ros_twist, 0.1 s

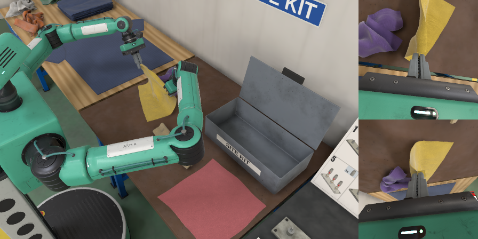R 647 -72 134, 0 50 -87, -100 2 1, 2. L 652 192 138, 0 -50 -87, -100 1 0, 2. Base. Camera 48 -903 1012, 42 56 -71, 78 -62 -2

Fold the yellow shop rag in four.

right_twist: {linear: {x: 0.003, y: -0.004, z: -0.002}, angular: {x: 0.00, y: 0.00, z: 0.00}}
right_gripper: {position: 0.000}
left_twist: {linear: {x: 0.002, y: -0.001, z: -0.007}, angular: {x: 0.00, y: 0.00, z: 0.00}}
left_gripper: {position: 0.006}
cmd_vel: {linear: {x: 0.000, y: 0.000}, angular: {z: 0.00}}
